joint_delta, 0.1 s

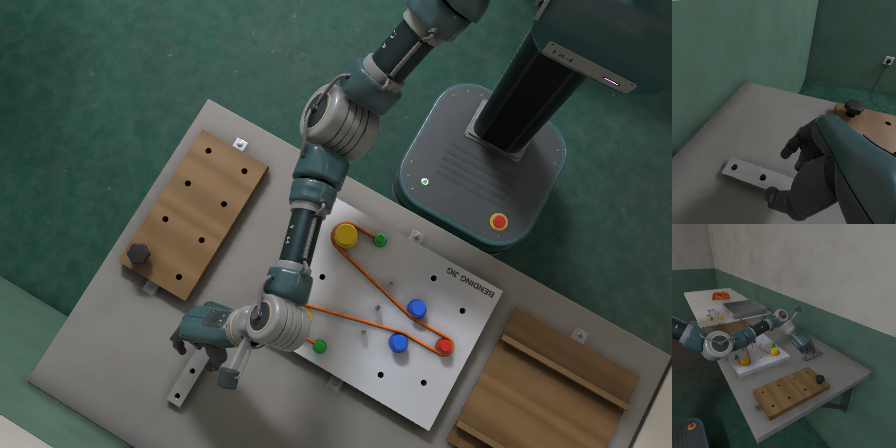R joints 50 19 -34 58 -8 -80 118, 752 -294 58, 54 0 -84, 0 -100 0, 23, tips 15 20 124, 15 74 125, 7 44 74, -10 40 66, -22 39 60. Torso joints 692. Base. Camera 622 -97 1184, -16 -9 -98, -50 87 0

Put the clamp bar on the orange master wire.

R477460591500422510455501t499500500i501499500m500500501r500500500l501500500 B500500500
